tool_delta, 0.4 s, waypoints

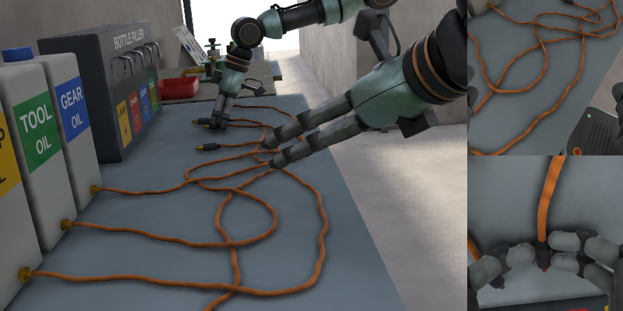R -69 298 1090, -39 92 -5, -5 -7 -100, 12, tips 0 -17 130, 12 11 129, -12 12 131. L 93 159 509, -46 53 72, 84 0 54, 126, tips 0 75 145, 12 -74 147, -12 -74 147. Base. Camera 301, -3 32 95, 100 10 0

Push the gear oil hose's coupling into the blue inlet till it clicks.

R502498503500500500488t500526480i500482488m500478486 L500500500500500500500 B500500500
